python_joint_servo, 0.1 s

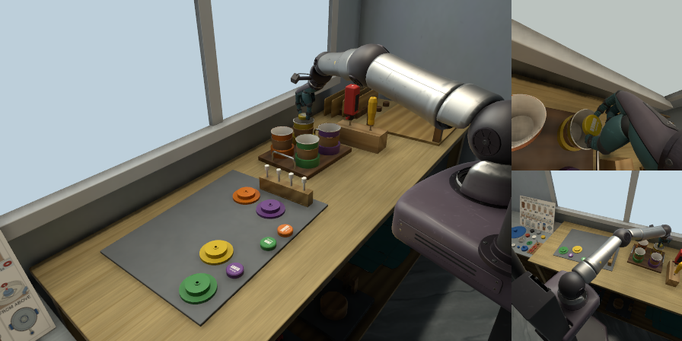R joints 5 82 -44 28 -120 -43 155, 834 -172 132, 0 0 -100, 99 -13 0, 25, tips 15 18 125, 15 70 125, 6 45 63, -10 43 55, -22 42 51. Torso joints 731. Base. Camera -215 655 645, 76 -43 -49, -52 -85 -5
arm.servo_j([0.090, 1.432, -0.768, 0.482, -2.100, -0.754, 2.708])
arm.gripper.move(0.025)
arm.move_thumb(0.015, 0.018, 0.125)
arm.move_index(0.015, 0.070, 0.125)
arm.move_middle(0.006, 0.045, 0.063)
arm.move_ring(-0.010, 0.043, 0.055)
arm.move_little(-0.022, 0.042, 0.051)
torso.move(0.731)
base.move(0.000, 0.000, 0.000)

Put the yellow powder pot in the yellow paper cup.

arm.servo_j([0.089, 1.440, -0.765, 0.487, -2.094, -0.743, 2.700])
arm.gripper.move(0.009)
arm.move_thumb(0.016, 0.028, 0.123)
arm.move_index(0.016, 0.061, 0.123)
arm.move_ring(-0.010, 0.044, 0.055)
arm.move_little(-0.021, 0.041, 0.051)
